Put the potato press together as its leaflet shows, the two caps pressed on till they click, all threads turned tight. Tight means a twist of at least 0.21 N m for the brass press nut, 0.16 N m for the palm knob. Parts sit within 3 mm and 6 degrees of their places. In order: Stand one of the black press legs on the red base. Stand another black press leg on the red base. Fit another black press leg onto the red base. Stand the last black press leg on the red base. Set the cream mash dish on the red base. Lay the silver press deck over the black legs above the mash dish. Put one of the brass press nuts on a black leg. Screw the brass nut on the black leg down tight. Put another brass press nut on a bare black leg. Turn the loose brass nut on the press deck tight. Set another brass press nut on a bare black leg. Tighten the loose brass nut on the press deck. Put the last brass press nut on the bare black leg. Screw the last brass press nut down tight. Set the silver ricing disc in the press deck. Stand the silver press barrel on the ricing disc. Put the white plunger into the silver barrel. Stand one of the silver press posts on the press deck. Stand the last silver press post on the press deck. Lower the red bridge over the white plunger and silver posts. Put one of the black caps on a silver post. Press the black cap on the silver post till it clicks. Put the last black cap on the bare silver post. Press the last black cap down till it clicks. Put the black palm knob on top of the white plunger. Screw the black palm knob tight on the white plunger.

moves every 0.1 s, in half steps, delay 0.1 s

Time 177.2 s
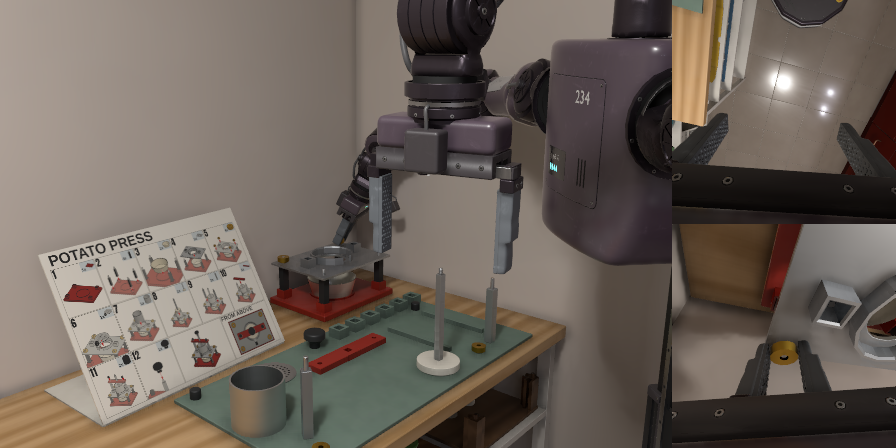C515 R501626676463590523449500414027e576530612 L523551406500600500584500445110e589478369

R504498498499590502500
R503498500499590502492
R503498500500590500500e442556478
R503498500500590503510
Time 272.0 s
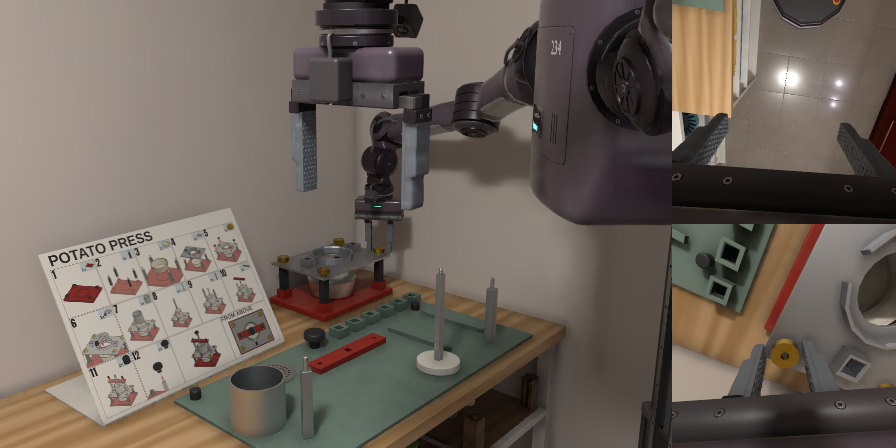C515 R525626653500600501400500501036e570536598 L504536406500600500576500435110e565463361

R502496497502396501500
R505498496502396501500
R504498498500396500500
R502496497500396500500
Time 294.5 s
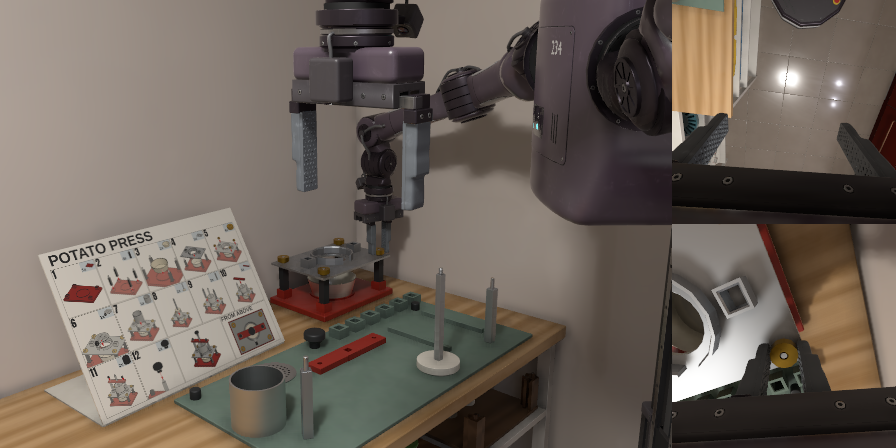C515 R525627654500600499595500532027e565530599 L504536406500600500576500435110e565463361

R504502495500608500500
R504502495500608500500
R504502495500608500500
R505502496500608500500
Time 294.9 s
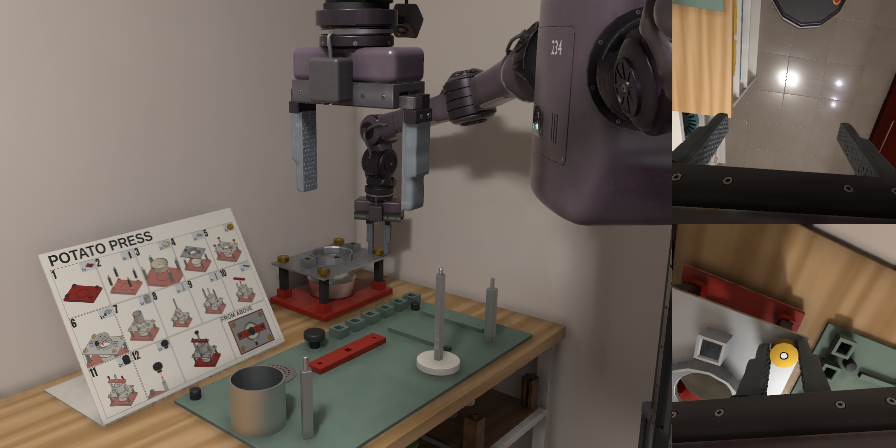C515 R525627654499600499588500453027e567532599 L504536406500600500576500436110e565463361

R505502496500608500500
R505502496500600500500
R504500495500562500500
hold
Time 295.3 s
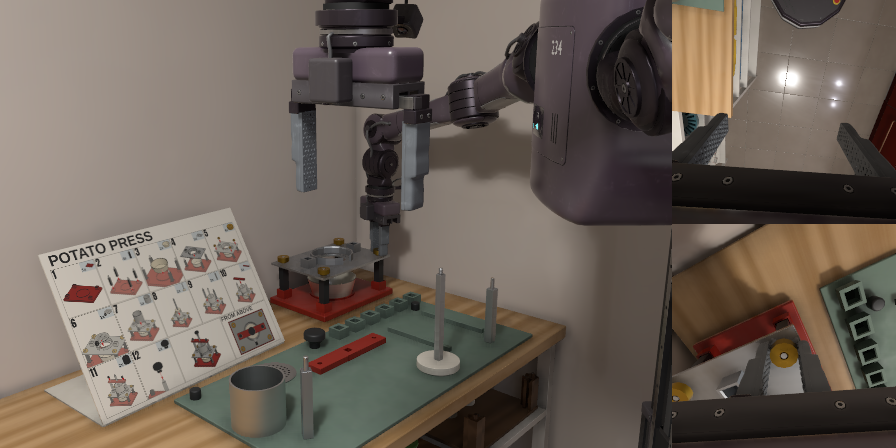C515 R525627654499600500533501406027e568533599 L504536406500600500576500436110e565463361

hold
R502500497500500500500
hold
hold
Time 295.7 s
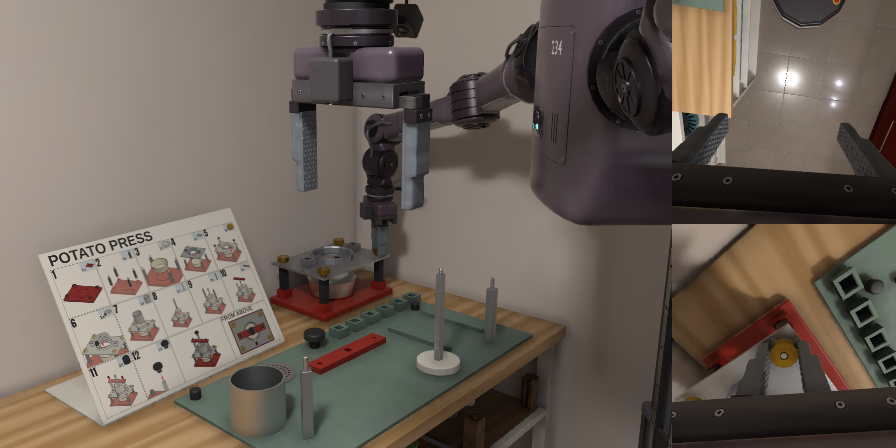C515 R525627654499600500529500404027e568533599 L504536406500600500576500435110e565463361

R505500496500518500500
R505500496500540500500
R505502496500548500500
R504502495500548500500
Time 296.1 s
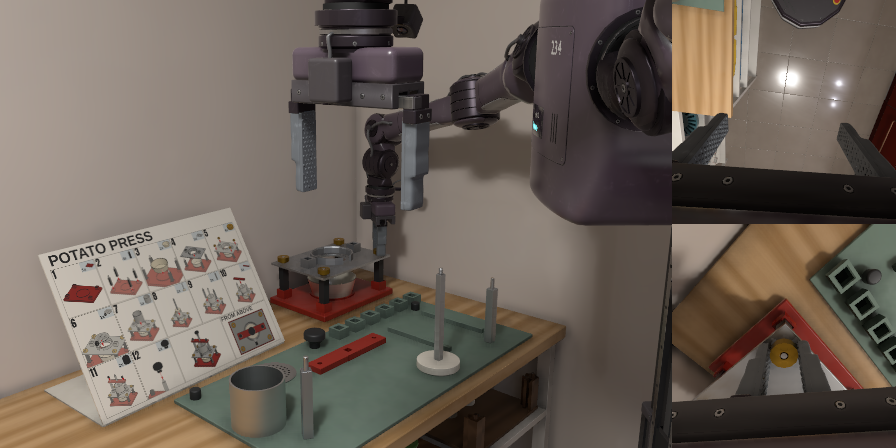C515 R525627654499600500505501400027e569534599 L504536406500600500576500436110e565463361

R504502495500548500500
R504502495500548500500
R504502495500548500500
R504502495500550500500
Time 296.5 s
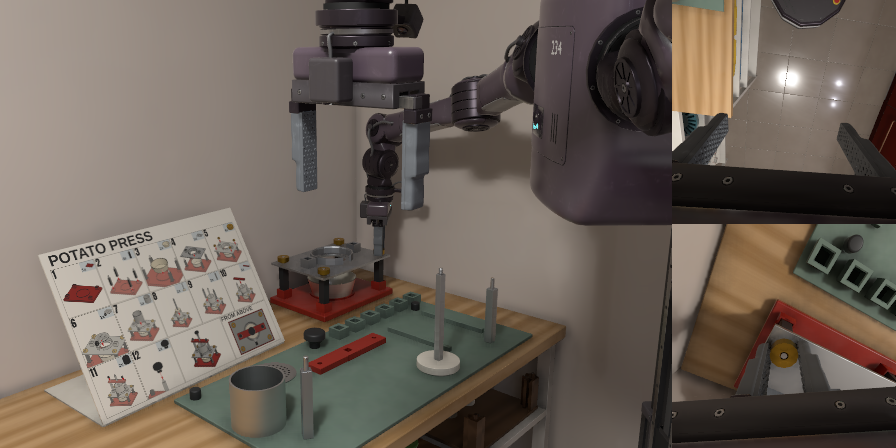C515 R525627653499600501473501404027e569534599 L504536406500600500576500436110e565463361

R505502496500550500500
R505502496500548500500
R504500495500538500500
R502500497500524500500
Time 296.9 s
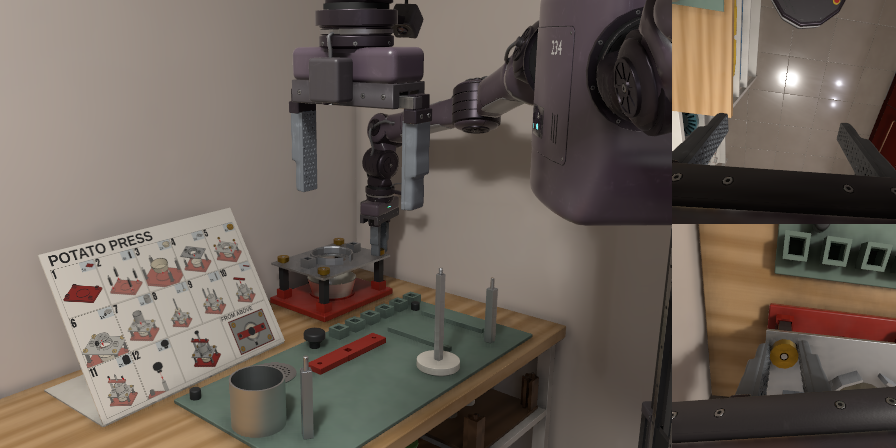C515 R525627653499600501442501419027e570535598 L504536406500600500576500436110e565463361

R502500497500518500500
R504500498500516500500
R504500498500516500500
R504500498500518500504
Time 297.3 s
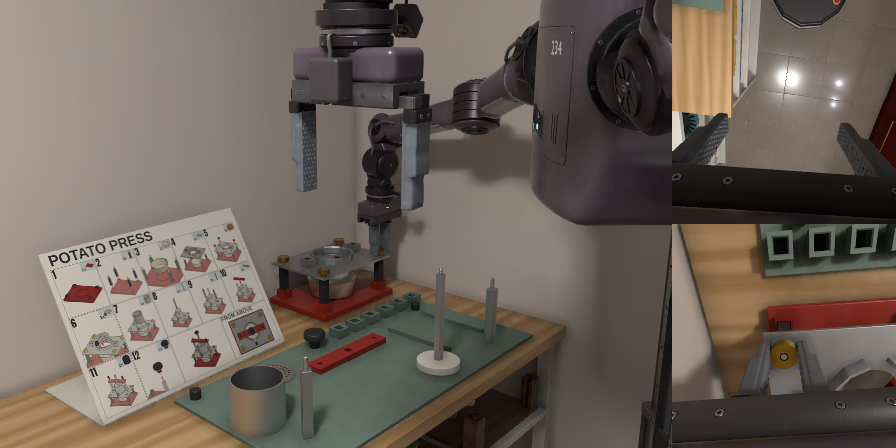C515 R525627653500600501430500429026e569536598 L504536406500600500576500436110e565463361

R502500497500530500500
R502500497500542500500
R504500498502548501500
R504500498502548501500
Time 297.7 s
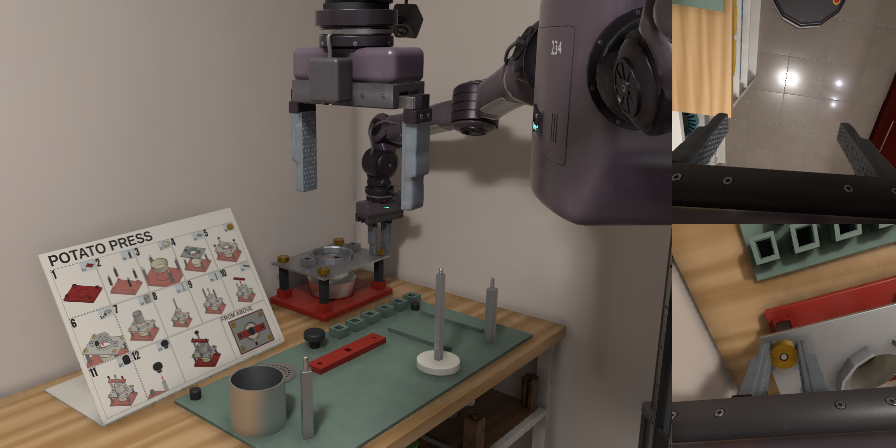C515 R525627653500600501415500447025e570536598 L504536406500600500576500436110e565463361

R504500498500538500500
R504500498500526500500
R504500498500520500500
R504500498500520500500
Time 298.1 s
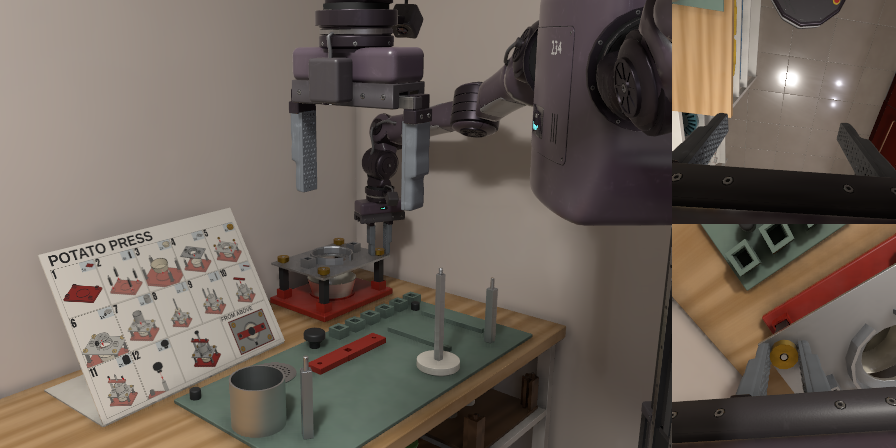C515 R525627653500600501405500470027e569537598 L504536406500600500576500436110e565463361

R504498498500518500500
R504498498500518500500
R504498498500518500500
R505498496500518500500
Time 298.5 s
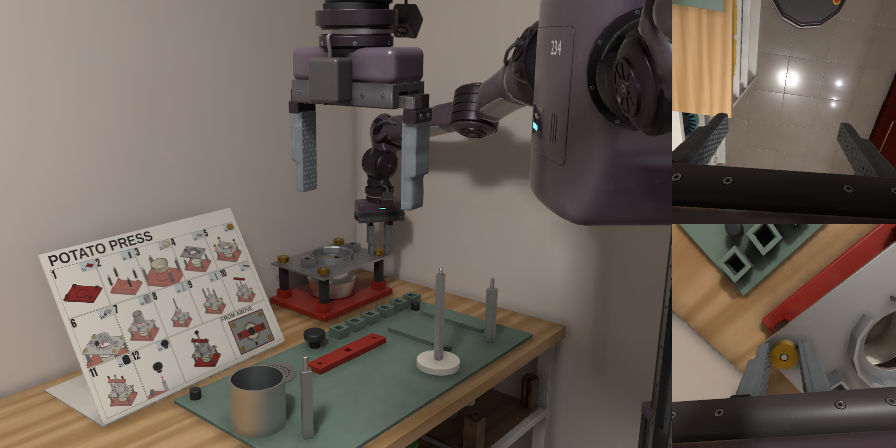C515 R525627653500600501402500482027e569537598 L504536406500600500576500435110e565463361

R505498496500518500500
R504498498501518498500
R504498498501518498500
R504498498502520501500
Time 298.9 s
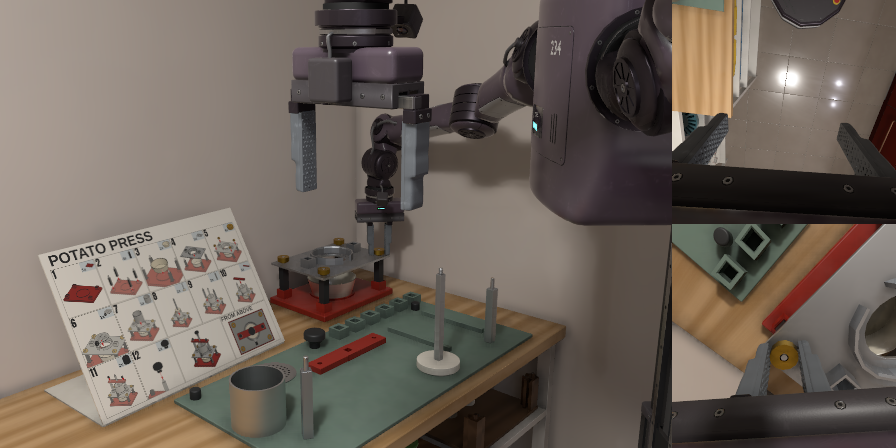C515 R525627653500600501400501494027e569537597 L504536406500600500576500436110e565463361

R505498496502530501500
R505498496500542500500
R505498496500548500500
R505498496500548500500
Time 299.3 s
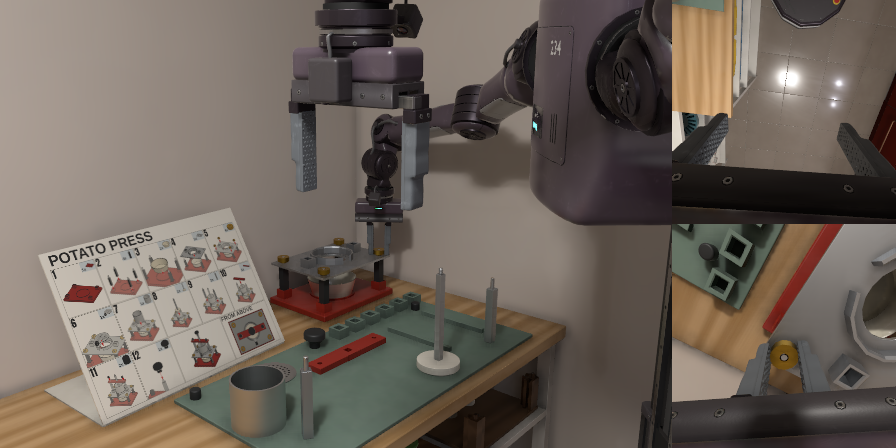C515 R525627653500600501403500523026e570538597 L504536406500600500576500436110e565463361

R505498496500550500500
R505498496500550500500
R505496496500484500500
hold
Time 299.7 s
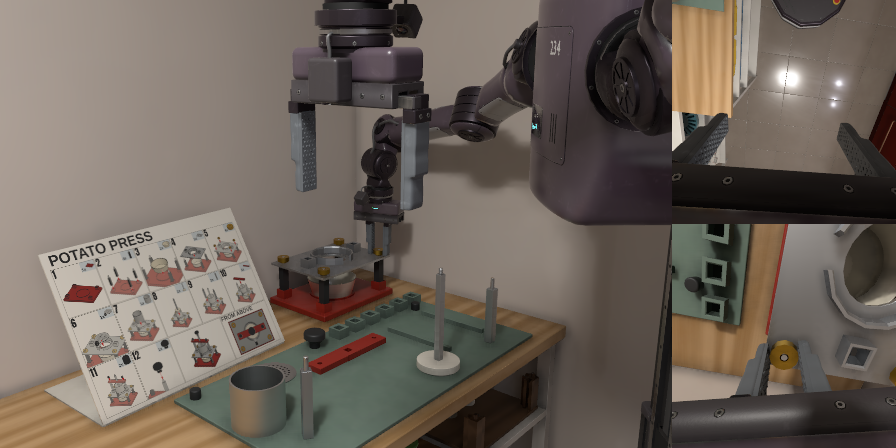C515 R525627653500600501411500546027e570538597 L504536406500600500576500436110e565463361

R504496495
hold
hold
R504496495500500500516
hold
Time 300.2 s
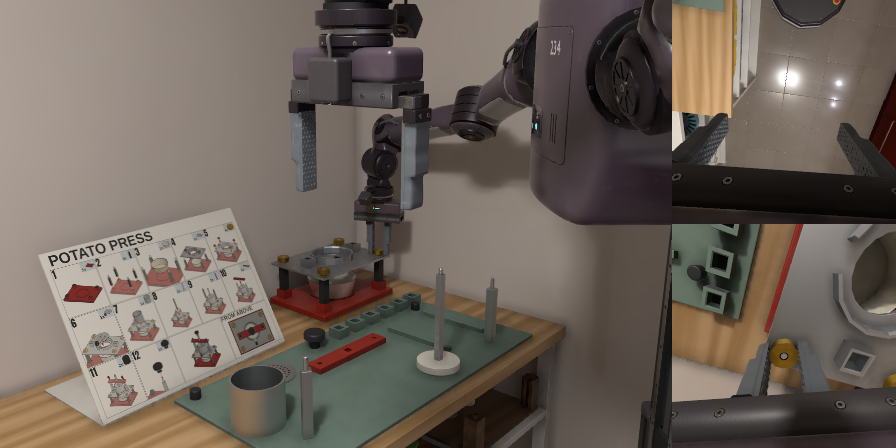C515 R525627654500600501406500534026e570538597 L504536406500600500576500435110e565463361

hold
hold
hold
hold
hold
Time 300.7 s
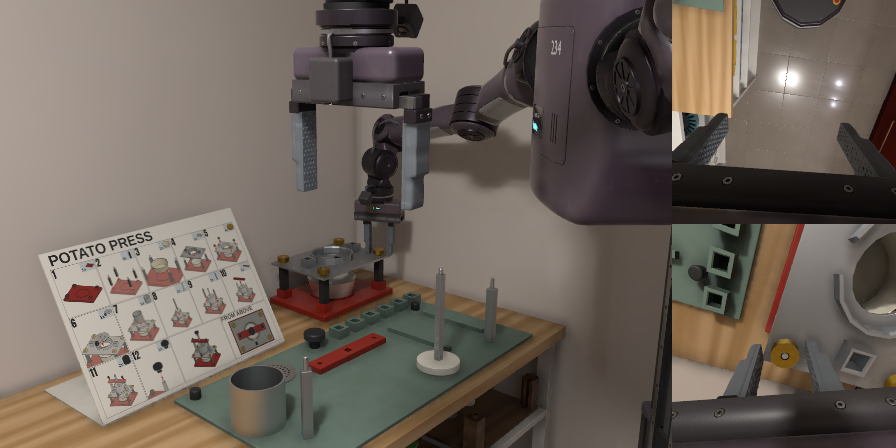C515 R525627653500600501406500534042e569538597 L504536406500600500576500435110e565463361

R501498496
hold
hold
hold
R504484495
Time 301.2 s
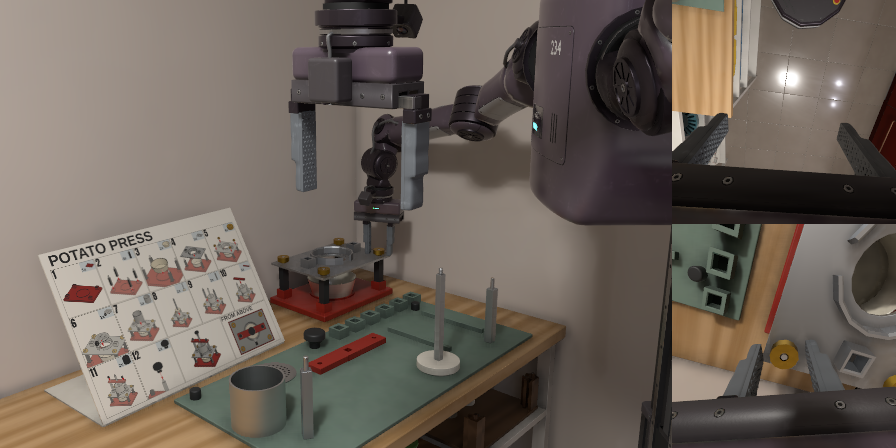C515 R525627653500600501406500534042e569538597 L504536406500600500576500436110e565463361

R503470492
R501466478500494500500
R495468459500486500496
R490478436500470500500
